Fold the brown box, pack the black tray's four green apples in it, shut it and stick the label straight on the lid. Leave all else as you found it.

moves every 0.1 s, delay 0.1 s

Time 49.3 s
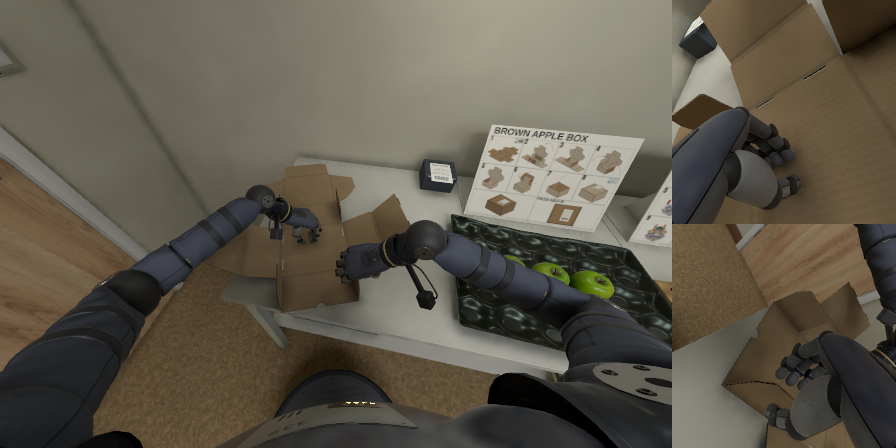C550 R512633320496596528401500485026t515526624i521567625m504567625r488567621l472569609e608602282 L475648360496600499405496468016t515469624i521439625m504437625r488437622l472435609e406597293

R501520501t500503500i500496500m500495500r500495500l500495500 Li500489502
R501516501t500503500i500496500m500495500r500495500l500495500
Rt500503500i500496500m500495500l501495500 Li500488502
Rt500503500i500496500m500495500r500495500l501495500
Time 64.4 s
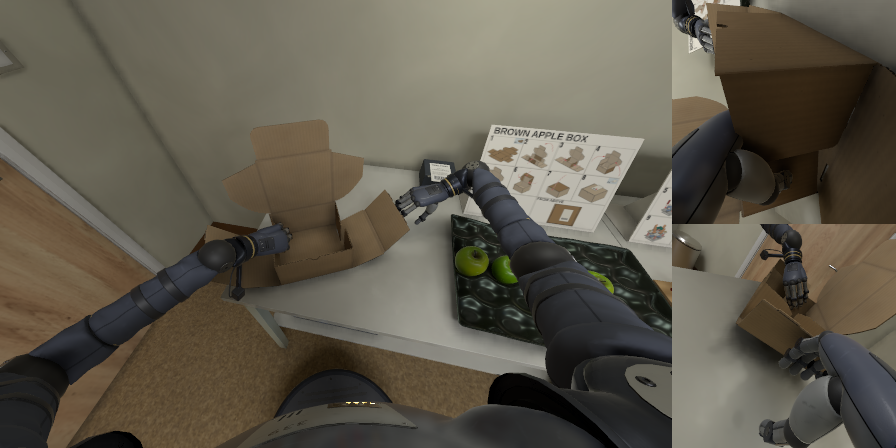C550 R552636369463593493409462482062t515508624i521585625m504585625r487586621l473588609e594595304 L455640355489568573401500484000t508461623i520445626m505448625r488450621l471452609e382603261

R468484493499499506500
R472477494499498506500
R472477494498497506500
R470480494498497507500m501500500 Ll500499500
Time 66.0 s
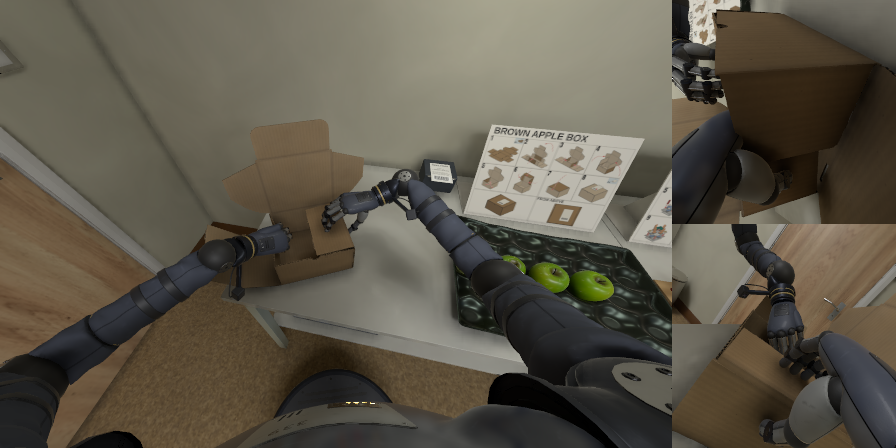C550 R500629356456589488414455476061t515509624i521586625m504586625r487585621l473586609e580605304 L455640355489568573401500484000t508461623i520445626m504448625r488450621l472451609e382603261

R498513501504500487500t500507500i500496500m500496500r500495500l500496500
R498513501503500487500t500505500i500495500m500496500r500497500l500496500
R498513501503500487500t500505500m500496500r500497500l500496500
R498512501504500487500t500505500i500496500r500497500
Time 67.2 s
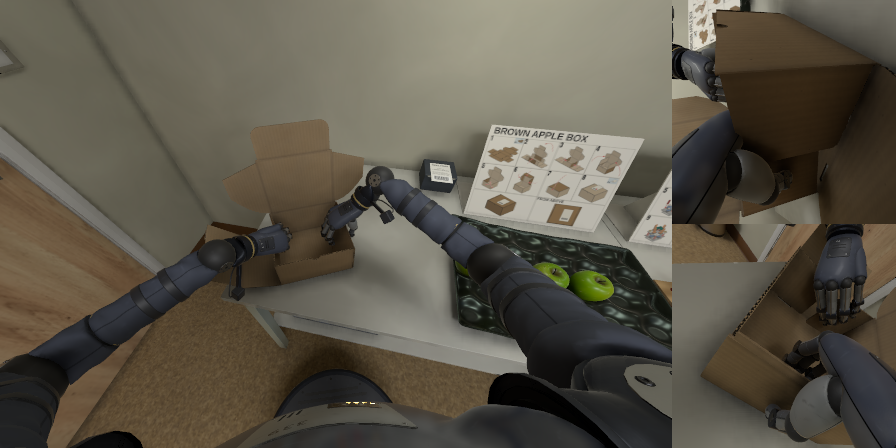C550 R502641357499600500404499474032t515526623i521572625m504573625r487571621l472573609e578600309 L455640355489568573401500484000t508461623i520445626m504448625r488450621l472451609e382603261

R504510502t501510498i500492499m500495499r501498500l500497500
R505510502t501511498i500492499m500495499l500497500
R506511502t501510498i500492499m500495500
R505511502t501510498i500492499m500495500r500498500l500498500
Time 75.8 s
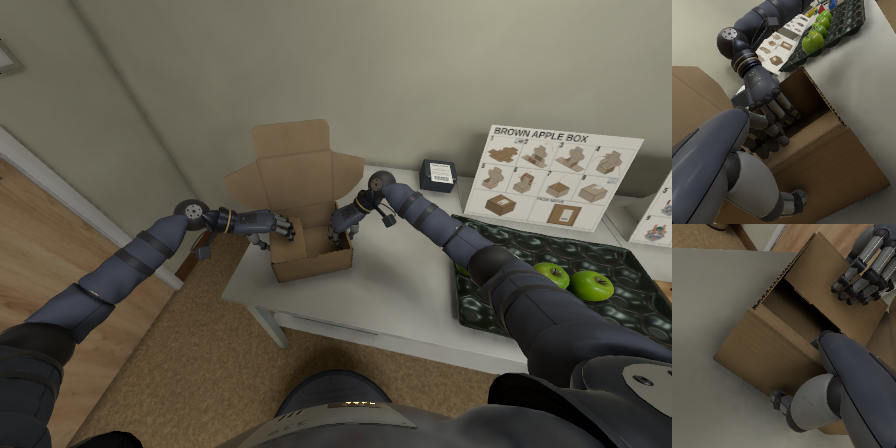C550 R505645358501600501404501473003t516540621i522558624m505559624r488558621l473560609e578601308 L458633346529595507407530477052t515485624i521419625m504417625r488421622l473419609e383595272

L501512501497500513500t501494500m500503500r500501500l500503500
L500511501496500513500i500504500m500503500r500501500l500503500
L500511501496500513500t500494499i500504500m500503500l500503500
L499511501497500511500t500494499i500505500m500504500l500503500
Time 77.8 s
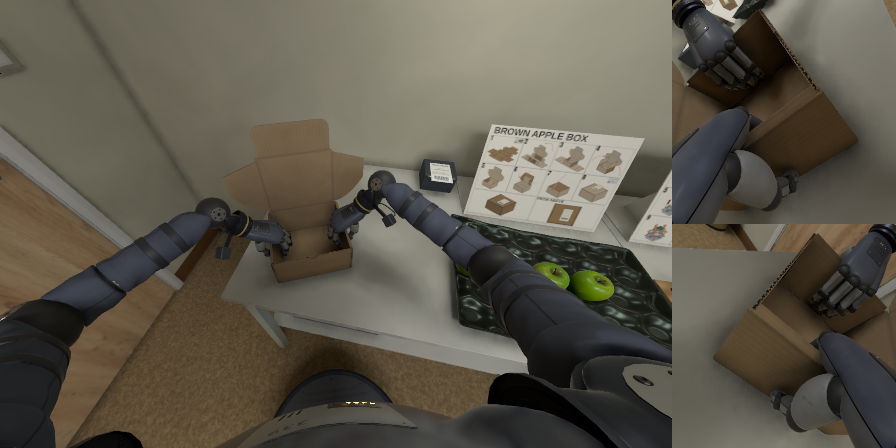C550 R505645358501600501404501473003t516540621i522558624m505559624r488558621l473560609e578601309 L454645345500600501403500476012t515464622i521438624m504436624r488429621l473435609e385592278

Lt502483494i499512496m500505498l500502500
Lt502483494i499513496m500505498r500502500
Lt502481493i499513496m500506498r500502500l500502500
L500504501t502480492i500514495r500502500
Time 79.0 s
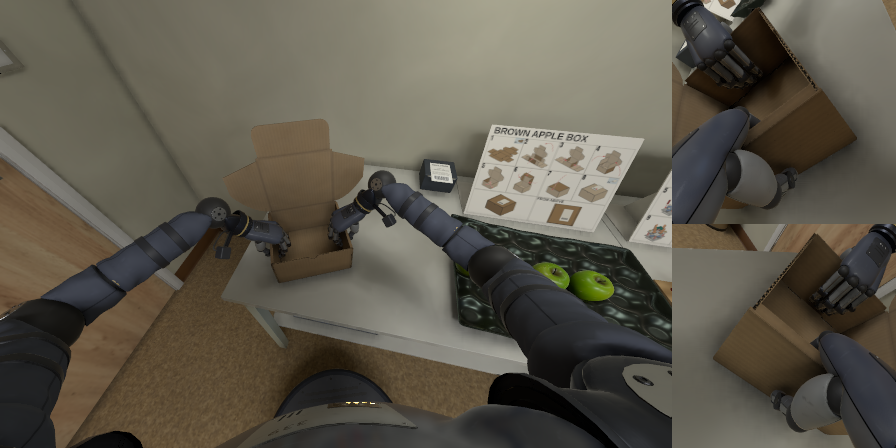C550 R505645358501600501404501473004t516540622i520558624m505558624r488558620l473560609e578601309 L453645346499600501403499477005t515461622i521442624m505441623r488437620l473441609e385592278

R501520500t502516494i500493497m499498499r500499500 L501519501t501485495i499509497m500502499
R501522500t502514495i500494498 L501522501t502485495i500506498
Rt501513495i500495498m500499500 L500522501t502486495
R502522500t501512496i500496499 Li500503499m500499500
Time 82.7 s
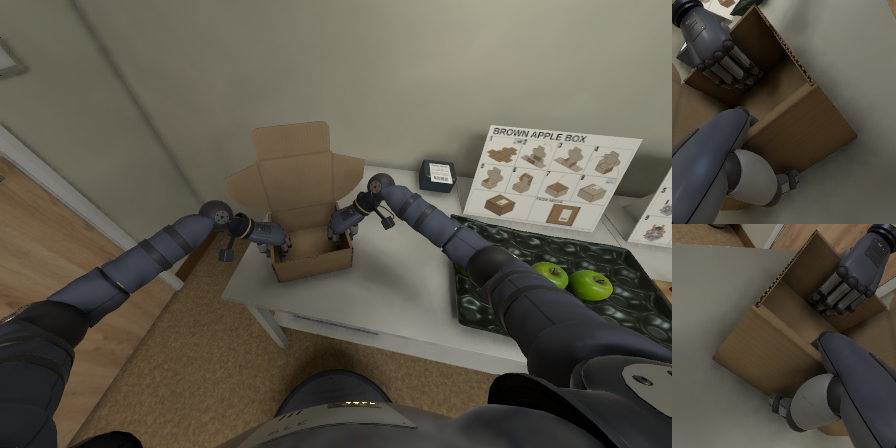C550 R505646359501600502403501474005t516537623i521557624m504558624r488557621l472558609e578601310 L454647347498600502403499478006t516464624i520444624m505443624r488437621l472443609e386593280

R510509516497505501500 L506508527497505498500
R512509521498507501500 L508508531497506498500
R512508520498507501500 L507508531498506498500
R511508517498506501500 L506507527498505498500
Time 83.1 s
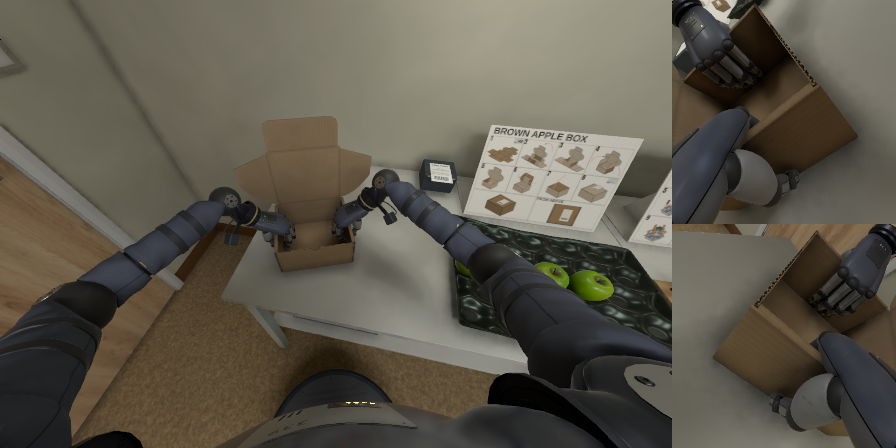C550 R508646365501600502402501483005t516538623i521558624m504558624r488557621l473558609e578600310 L457646358499600502401499487006t516464624i520444624m505443624r488437621l472443609e395593289

R507508511498504501500m500498499 L503507517i500505498
hold
Rt501513496i499494498m500497499
hold
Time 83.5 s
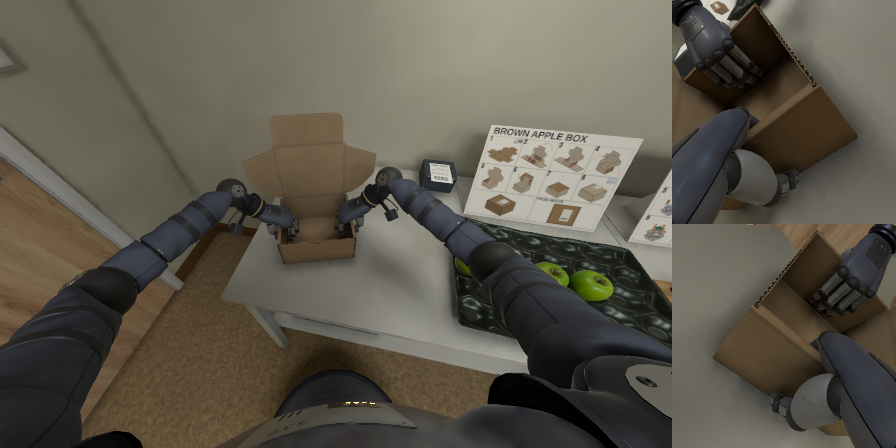C550 R510646367501600502401501486005t516538623i521558624m504558624r488557621l473558609e578599310 L458646362499600502401499489006t516464624i520444624m505443624r488437621l472443609e399592292

B500500499
B501500491
L500507502 B502500476
R505508502 L502507502 B504500459
L504507502498500499500 B505500446
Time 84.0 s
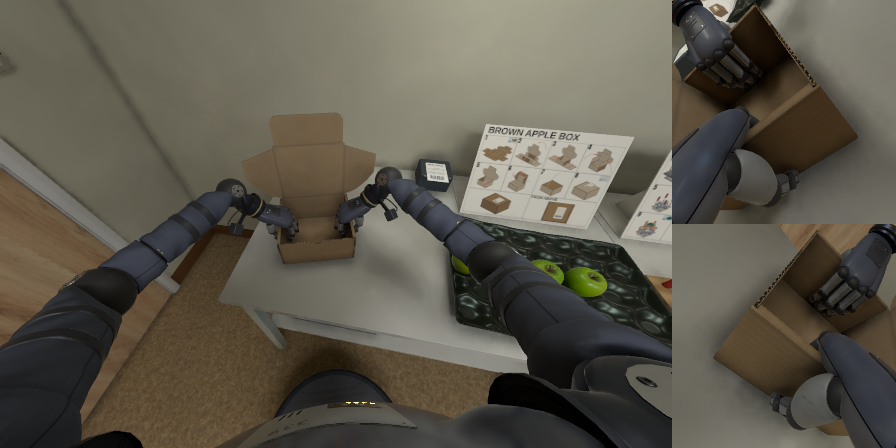C550 R510646367502600502401502486005t516538623i520558625m504558625r487558621l473558609e580599309 L458646362499600502401499489006t516464624i520444624m505443624r488437621l472443609e401592294

R507508501 B506500437
L503507501498500498500m500501499 B506500434
B506500435
Lt502485495 B505500441
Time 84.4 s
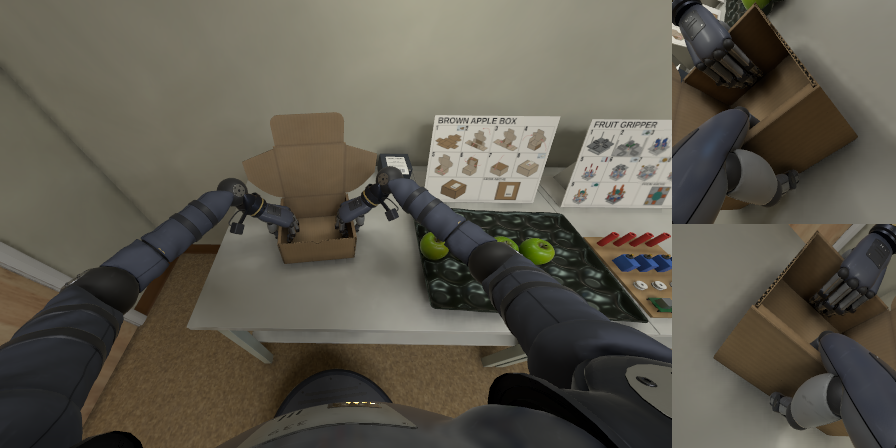C550 R510646367501600502401502486005t516538623i520558625m504558625r487558621l473558609e580599308 L458646362499600502401499489006t516464624i520444624m505443624r488437621l472443609e401592295

L500507500 B504500451
B503500465
R502508501 B502500482
R501508501 L499507500
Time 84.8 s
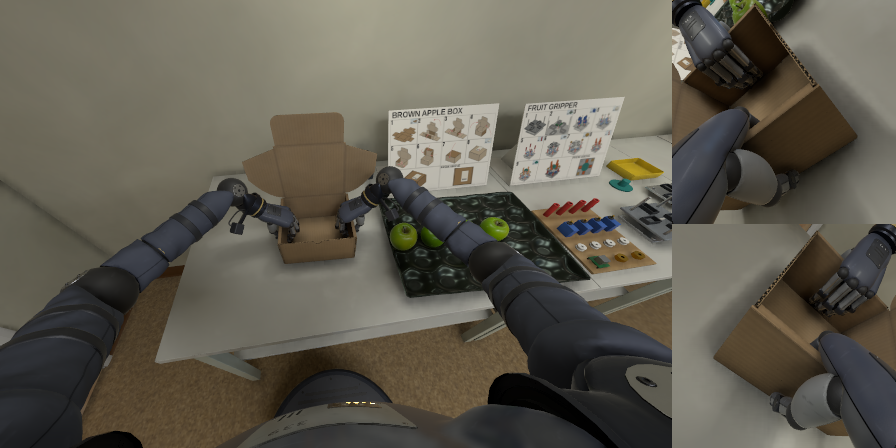C550 R510646367501600502401501486005t516538623i520558625m504558625r487558621l473558609e578599310 L458646362499600502401499489006t516464624i520444624m505443624r488437621l472443609e399592292

L498507500
Ri500494498
hold
Lt502486495
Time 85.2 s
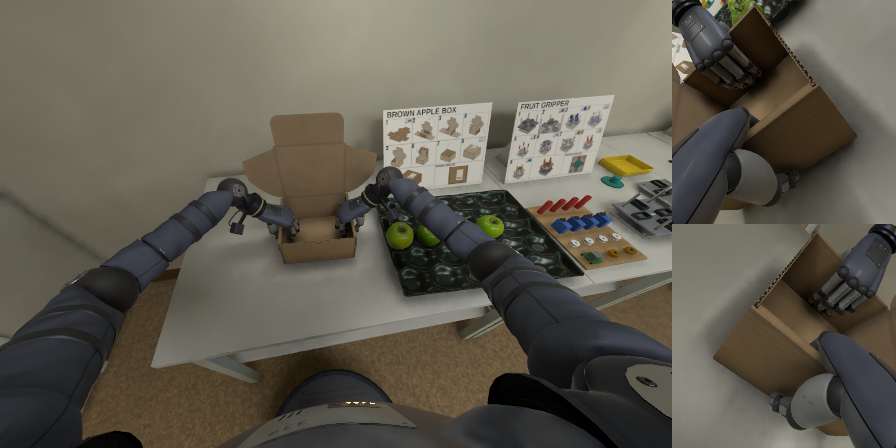C550 R510646367501600502401501486005t516538623i521558624m504558625r487558621l473558609e578599310 L458646362498600502401499490005t516463624i520444624m505442624r488437621l472443609e399592292

hold
Rt501514495m500498499
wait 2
R499503502500500500500 L499503502500500500500
R499504502t501510496i500496498 Lt502489497i500504499m500501500
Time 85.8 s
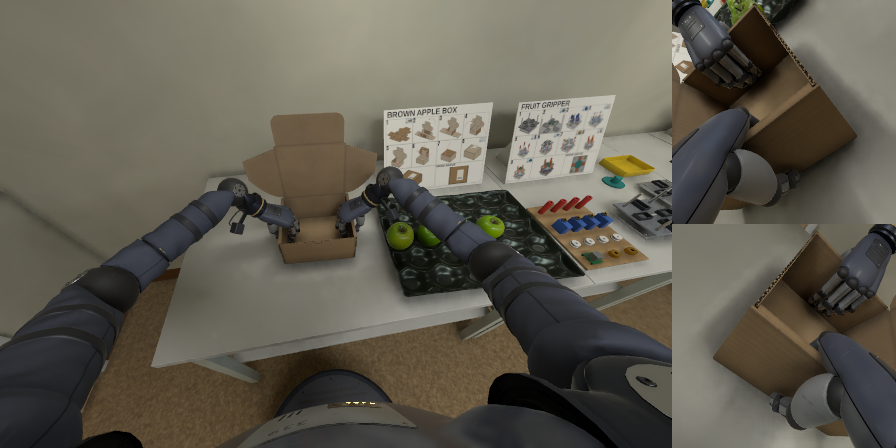C550 R510646367502600503401502486005t516538623i521558625m504558625r488558621l473558609e578599310 L458646362497600502401497490006t516463623i520443624m505442624r488437621l472443609e399592292

Rt500503499i500498500m500499500r500499500 L499504501t500497499i500502499m500501500
Rt500499500i500501500m500501500r500501500l500501500 Lt499501500i500499500m500499500r500499500l500499500
Rt500498500i500502500m500502500r500503500l500503500 Lt500503500i500498500m500498500r500497500l500498500
Rt500497500i500504500m500504500r500504500l500504500 Lt500503500i500497500m500496500r500496500l500496500
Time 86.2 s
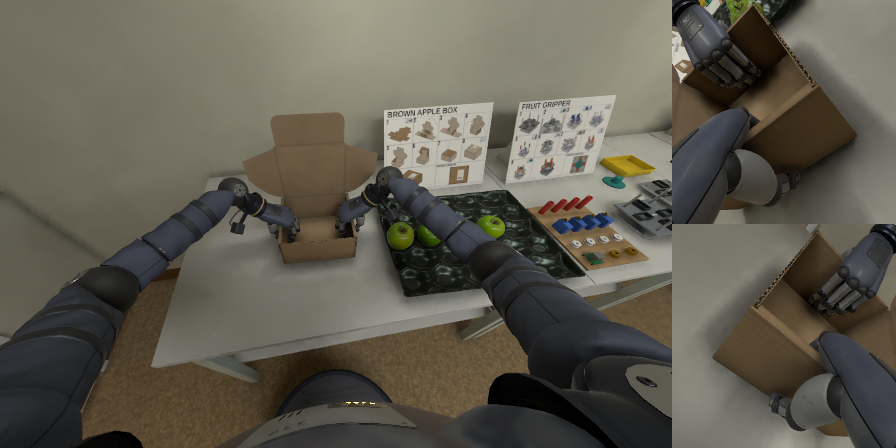C550 R510646367501600503401502486008t516536624i521559625m504559625r487558621l473559609e578599310 L458646362497600502401498490009t516465624i521442624m505441624r488436621l472442609e399592292

Rt500496500i500505500m500505500r500505500l500505500 Lt500504500i500496500m500495500r500495500l500495500
Rt499489500i500509500m500509500r500510500l500509500 Lt499509500i500491500m500492500r500493500l499487500
Rt499490501i500507501l500510500 Lt499509501i500492501m500493501r500496501l500489500
Ri500506501m500506501r500507501l500508500 Li500493501m500494501
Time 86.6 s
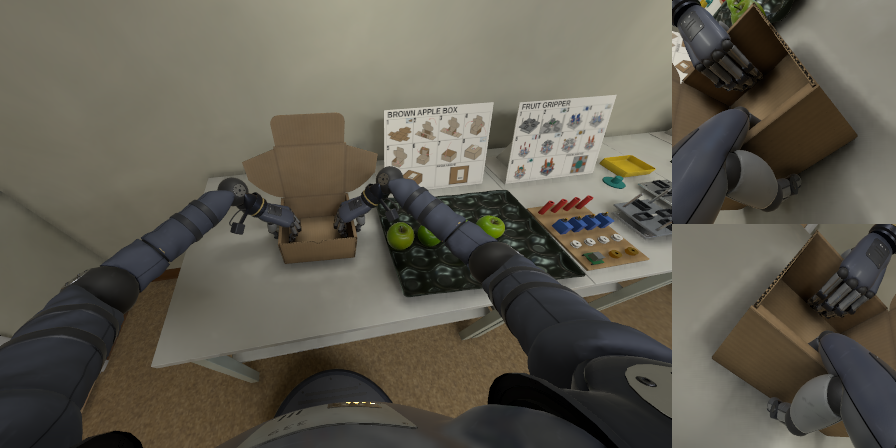C550 R510646367501600503401501486025t515527624i521567625m504567625r487568621l472568609e578599309 L458646362498600502401498490024t515473624i521434625m504433624r488429621l472431609e399592292

Ll501497500
Rl500502500 Lr499500500
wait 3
R501502500 L499502501
R501493500 L499492500
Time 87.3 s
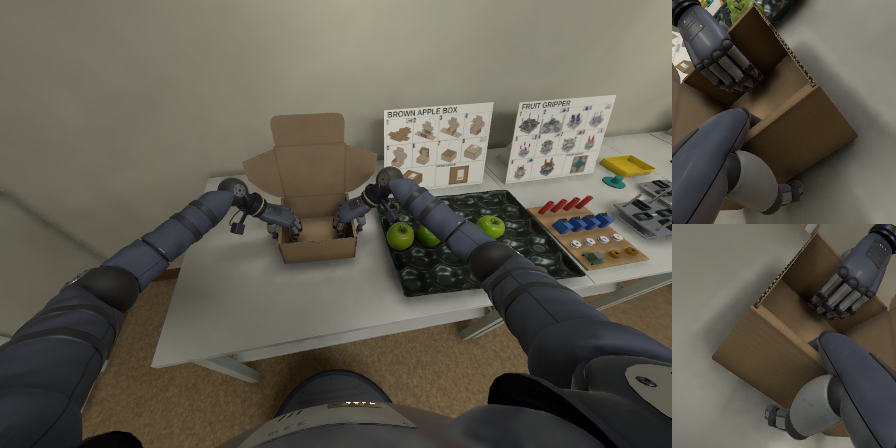C550 R510646367501600503401501486031t515524625i521570626m504570625r487571622l472572609e578599309 L458646362498600502401498490031t515476625i521431625m504430625r487429622l472428609e399592292

R500480501 L499480500
R500464500 L499465499
R501454498 L498455497
R503450498500501501500 L495451497500499500500
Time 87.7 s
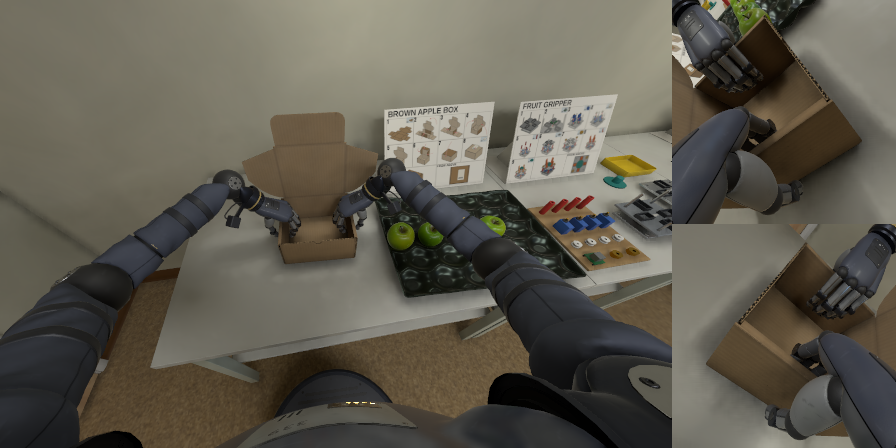C550 R510635367501600502401501486031t515524625i521570626m504570625r487571622l472572609e581595311 L458635361498600502401498490031t515476625i521431625m504430625r487429622l472428609e396587292

R506452497499503502500t500497500i500504500m500504500r500503500l500503500 L490453497499497500500
R514465496499508504500t500488500i500512500m500512500r500511500l500511500 L476463497499492499500e479482492
R522478495500512507500t500480500i500520500m500518500r500518500l500519499 L464474496499487499500
R526487493501514509500t500475500i500524500m500521501r500518501l500523496 L456481496499484499500
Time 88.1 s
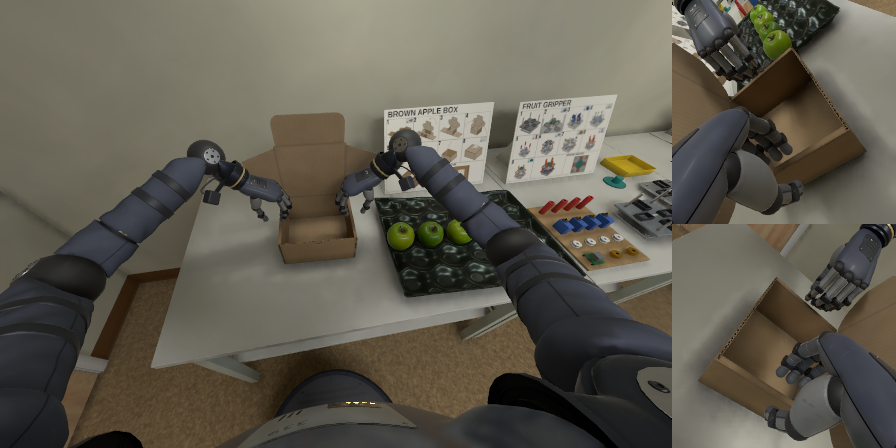C550 R514617365496600502400497495044t515518625i521577626m504577626r487577622l472579609e589591309 L450617360498600501402499481031t515476625i521431625m504430625r487429622l472428609e387580288

R527491493501515510500t500477499i500519500m500523499r500519500l500520494 L455486496499483499500
R527493494500515510500t500484499m500517499r500514499 L460490497500485499500
R526493494500515509500i500507499r500512499e532501471 L469492498500489499500
R526493494500515509500m500503500 L483496499
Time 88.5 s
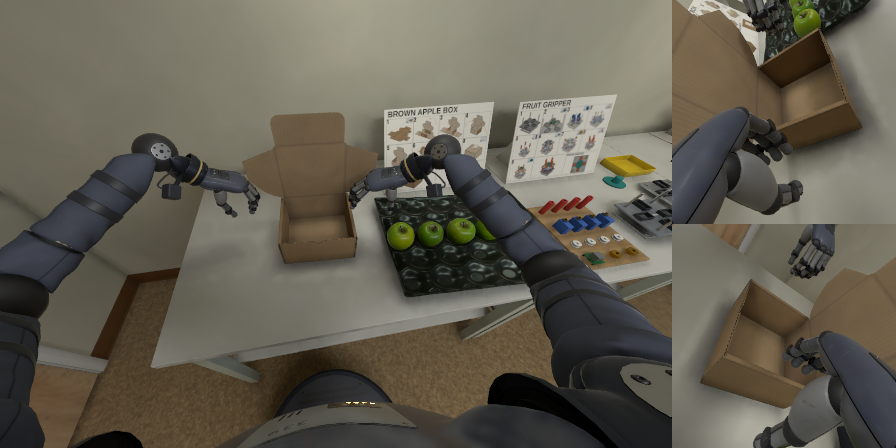C550 R526612363483598506403482517095t515491624i521600626m504602625r487599622l472601604e604594297 L431611358500600500409500458031t515476625i521431625m504430625r487429622l472428609e378577279

R528495493501515509500 L496499500500498500500
R534504492501512507500
R539514491500508505500
R534519492
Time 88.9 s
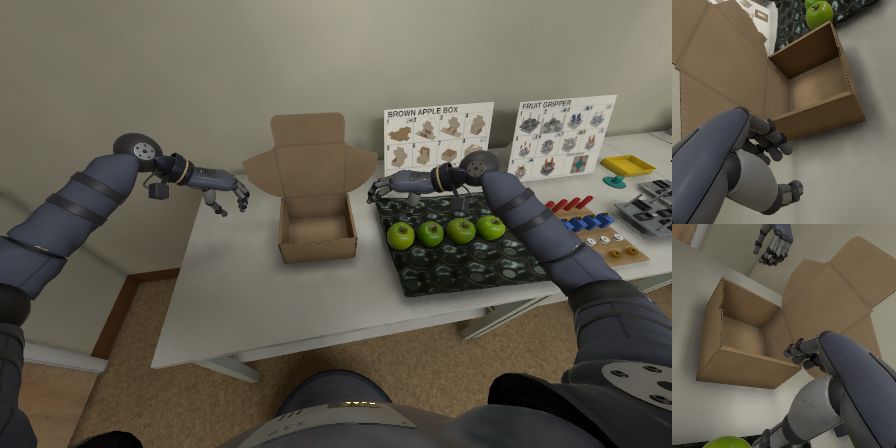C550 R539612360473595512412470536096t515490624i521603625m504604625r487604622l472602604e616593281 L429610358500600500411501455031t515476625i521431625m504430625r487429622l472428609e377577278

R526518494500501501500
R514511497 L499501500
hold
hold
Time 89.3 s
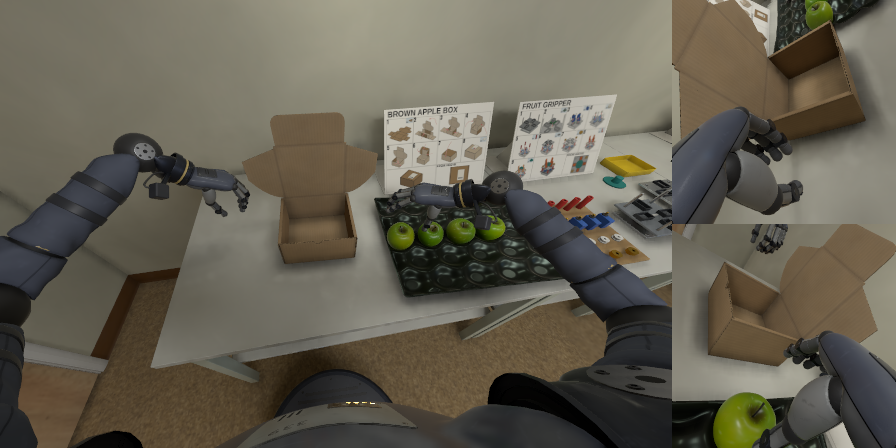C550 R549618357471595512413468538096t515490624i521603625m504604625r487604622l472602604e619592275 L429610358500600500411500455031t515476625i521431625m504430625r487429622l472428609e377577278

hold
hold
hold
R501500499 L501499499
hold
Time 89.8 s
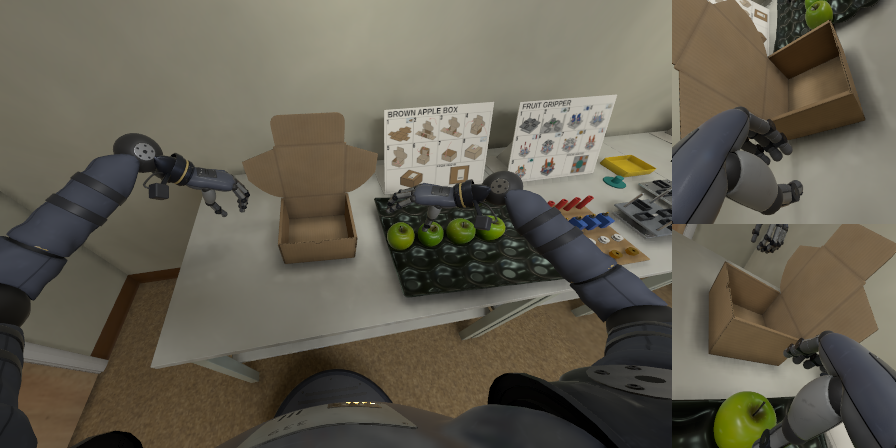C550 R549618357471595512413469538096t515490624i521603625m504604625r487604622l472602604e619592275 L429610358500600500411500455031t515476625i521431625m504430625r487429622l472428609e377577278

R500500499
hold
hold
R500514499t500506501i500495500m500496500r500496500l500497502
R499528498500500499500m500495500
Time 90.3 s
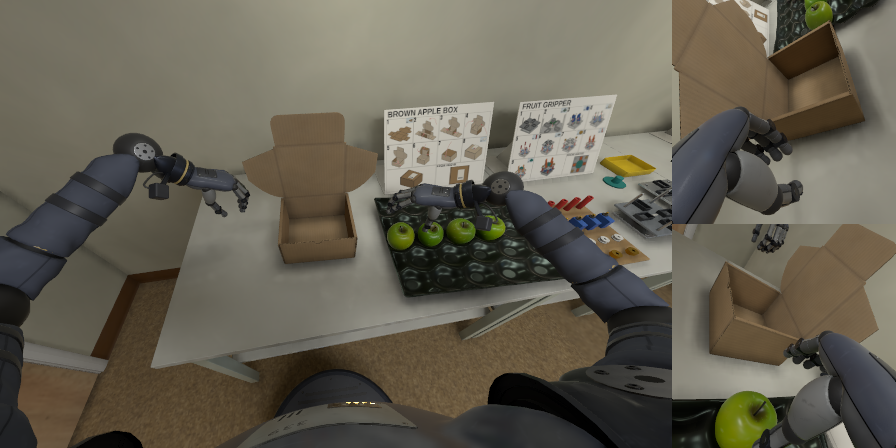C550 R549619357471595512413469538096t515490624i521603625m504604625r487604622l472602604e619593275 L429610358500600500411500455031t515476625i521431625m504430625r487429622l472428609e377577278

R499536498r500496500
R500537499t500506501i500498501m500499500r500498500
R499534499t500500499i500500501m500499500
R499527499t500499500r500499500
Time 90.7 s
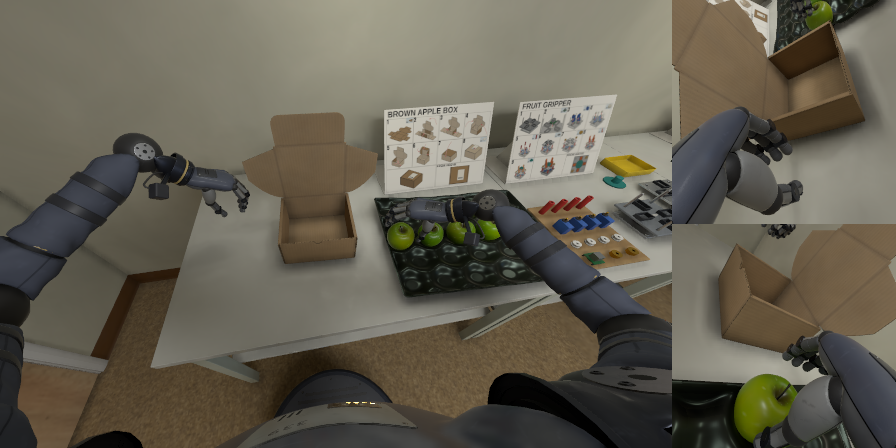C550 R549634356472595512413469538086t515497625i521598626m504599625r487600622l472599605e616599272 L429610358500600500411500455031t515476625i521431625m504430625r487429622l472428609e377577278

R500515500
R501505500i500500499
hold
Rt500503500i500499500m500496500r500496500l500499501
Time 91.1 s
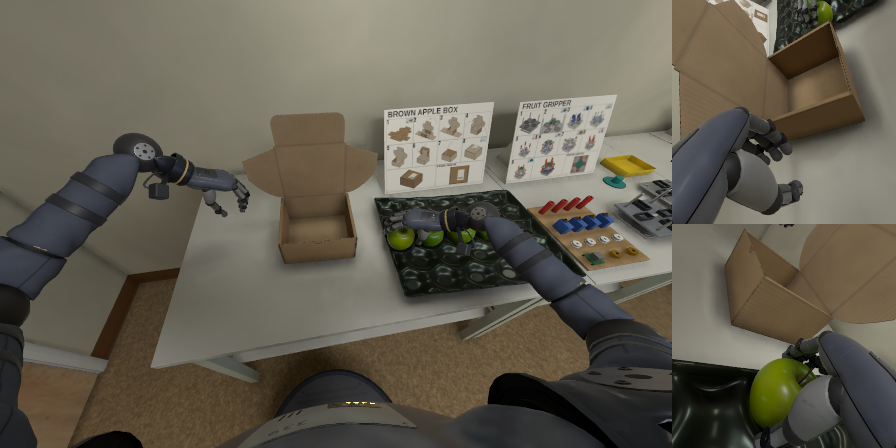C550 R549640356472595512413470538088t515496625i521598626m504598625r487599622l472599605e615601272 L429610358500600500411500455031t515476625i521431625m504430625r487429622l472428609e377577278

Rt500504500i500495500m500495500r500495500l500498501
Rm500495500l500497501
Rt500504500m500495500r500495500l500495502
Rt500504500i500496500m500501500r500495500l500495502
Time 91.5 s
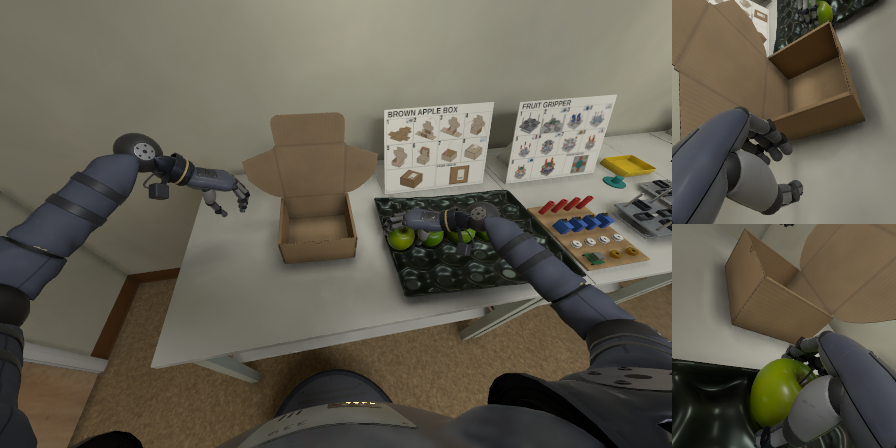C550 R549640356472595512413470538080t515499625i521593626m504595625r487594622l473595607e615601272 L429610358500600500411500455031t515476625i521431625m504430625r487429622l472428609e377577278

Ri500496500m500501500r500495500l500494501
Rt500503500i500496500r500495500l500495501
Ri500499500m500498500r500499500l500501500
Rt500511501i500495501m500496500r500499500
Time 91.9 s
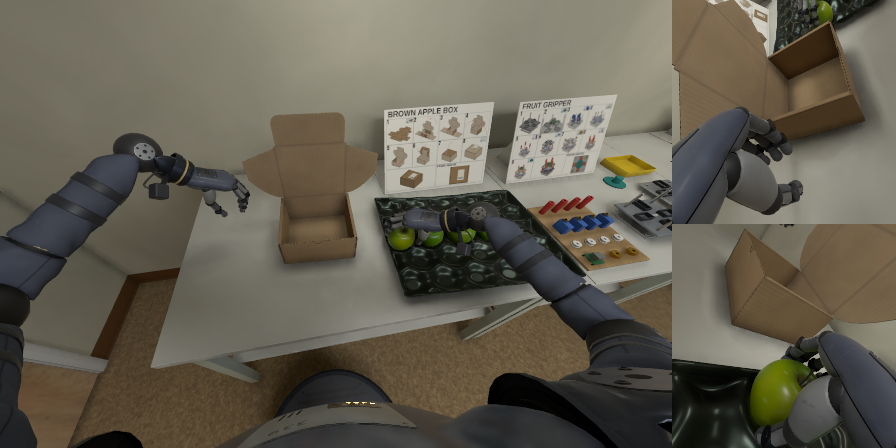C550 R548640356472595512413470538077t516501625i521590625m504595625r487590622l473584611e615601272 L429610358500600500411500455031t515476625i521431625m504430625r487429622l472428609e377577278

Rt500520500i500491501m500494500r500498500
Rt500520500i500490501m500494500
Ri500490500m500494500r500497500l500501500
R500498500
R500487500t500519500m500494500r501496500
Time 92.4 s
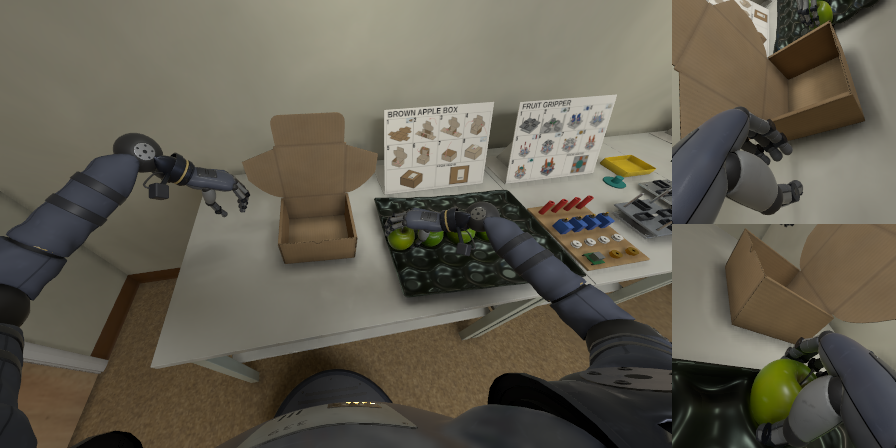C550 R549640356472595512413470538073t516504625i521590626m504593625r487590622l473589609e615601272 L429610358500600500411500455031t515476625i521431625m504430625r487429622l472428609e377577278

R500474500
R500462500t500519499
R499454500
R497448500500501500500
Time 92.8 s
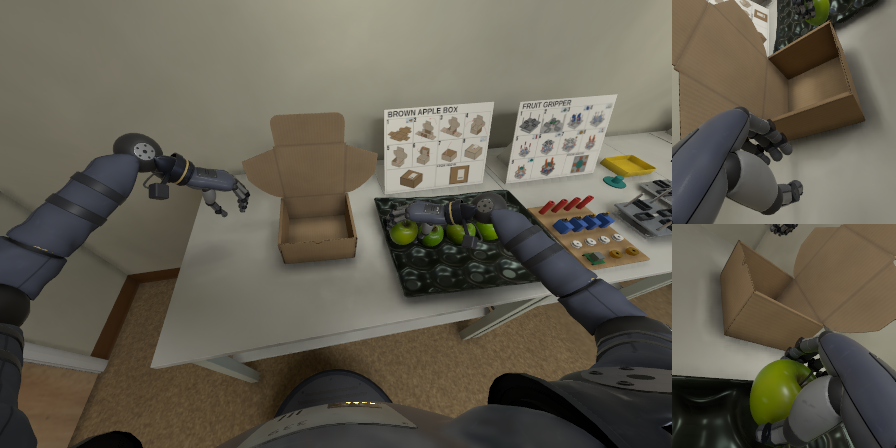C550 R548628356472595512413470538073t516503625i521589626m504593625r488590622l473589609e618595274 L429610358500600500411500455031t515476625i521431625m504430625r487429622l472428609e377577278

R492447501500503500500e507480511
R479456503500508500500
R464469506500513500500
R454483507500517500500
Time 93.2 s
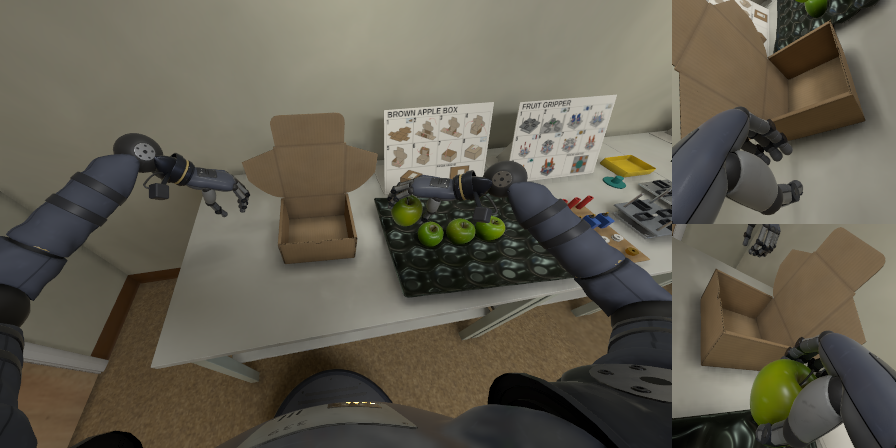C550 R542608357474595514416470546073t516503625i521589626m504593625r488590622l473589609e618590281 L429610358500600500411500455031t515476625i521431625m504430625r487429622l472428609e377577278

R450493508500519501500
R449498508500519501500
R449498508501519500500
R448498508501519500500
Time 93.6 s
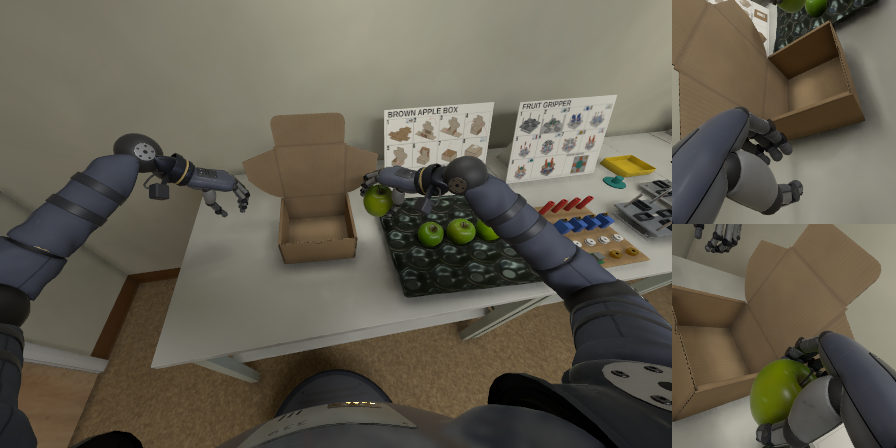C550 R520605361479596521432470567073t516503625i521589626m504593625r488590622l473589609e603598293 L429610358500600500411500455031t515476625i521431625m504430625r487429622l472428609e377577278

R448498508501519500500
R448499508500519500500
R448499508500519500500
R449499508500520500500
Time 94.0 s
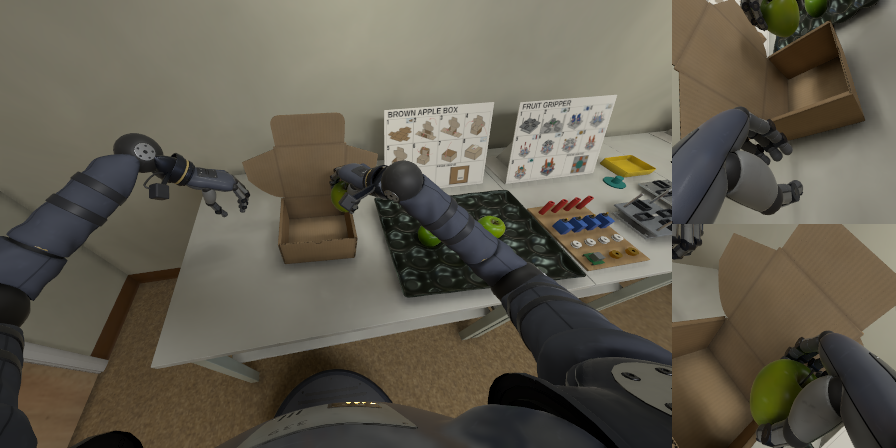C550 R498604365485595526454470584073t516503625i521589626m504593625r488590622l473589609e577605304 L429610358500600500411500455031t515476625i521431625m504430625r487429622l472428609e377577278

R449500508500520500500
R448500508501519499500
R450501507501518499500
R464512504500513499500
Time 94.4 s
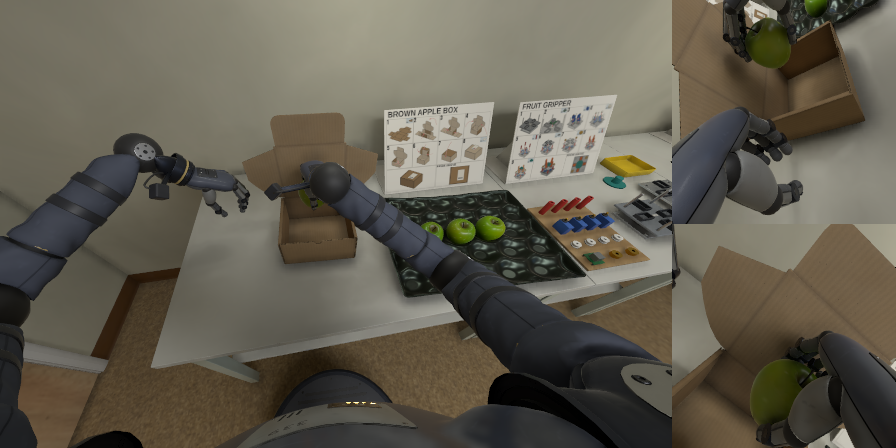C550 R475604370493595530481469593073t516503625i521589626m504593625r488590622l473589609e548604310 L429610358500600500411500455031t515476625i521431625m504430625r487429622l472428609e377577278

R481521501500507499500
R494517500
Rt499520500
hold
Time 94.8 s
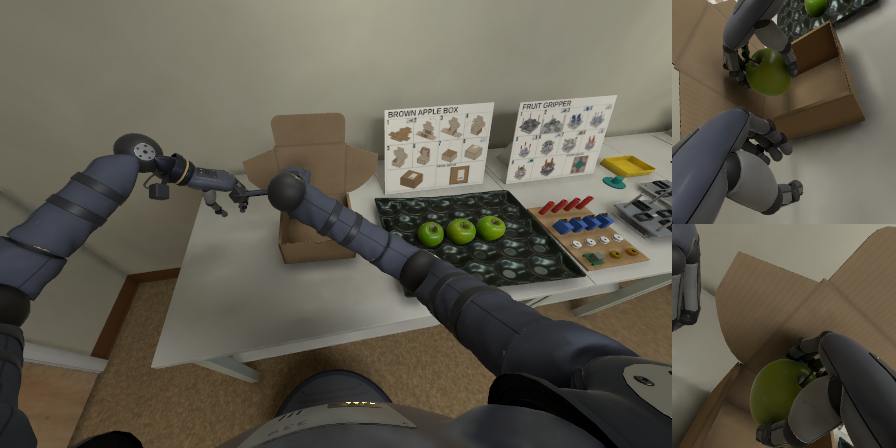C550 R468610371497595530490469595073t516503625i521589626m504593625r488590622l473589609e542605308 L429610358500600500411500455031t515476625i521431625m504430625r487429622l472428609e377577278

hold
R500512503
R500525505
R500534504
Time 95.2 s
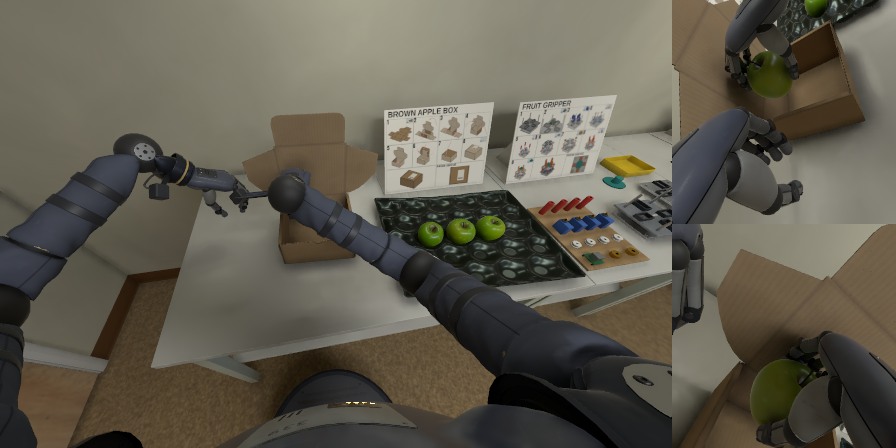C550 R468614372497595530490470595073t516503625i521589626m504593625r488590622l473589609e543607307 L429610358500600500411501455031t515476625i521431625m504430625r487429622l472428609e377577278

R500537502e506511492
R500535501e506509492
R500530500e504508492
R501523499
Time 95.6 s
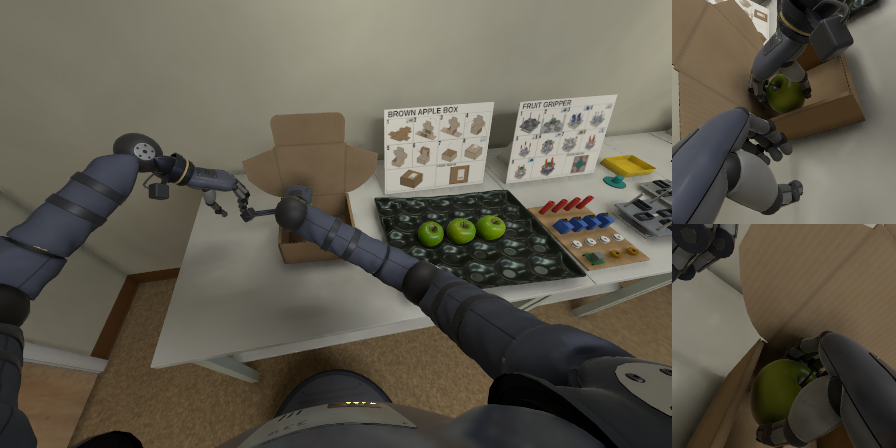C550 R468629373497595530490470595073t516503625i521589626m504593625r488590622l473589609e545611303 L429610358500600500411500455031t515476625i521431625m504430625r487429622l472428609e377577278

R501518499
R500514500
R500514500t499515500i499493500m501496500r500498500
R500508499t500505500i500498500m500499500r500499500
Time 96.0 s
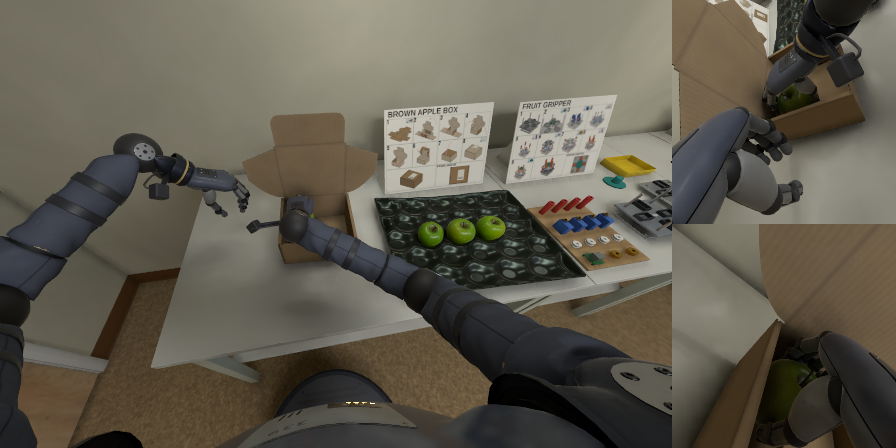C550 R468638373497595530490470595073t516503625i521589626m504593625r488590622l473589609e545613301 L429610358500600500411500455031t515476625i521431625m504430625r487429622l472428609e377577278

R500501499t500499500i500501500m500501500r500501500l500501500
Rt500498500i500502500m500502500r500502500l500502499
Rt500498500i500503500m500503500r500503500l500503499
hold
